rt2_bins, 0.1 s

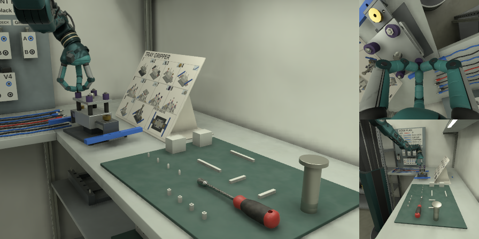R 217 484 150, -1 0 -100, -76 65 1, 6, tips 0 -12 135, 10 6 136, -10 5 136. Base. Camera 197 -730 361, 29 92 -26, 95 -30 0

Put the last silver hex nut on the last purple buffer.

0 127 128 128 128 127 170 236 128 127 128 128 128 128 126 130 128 128 128 128
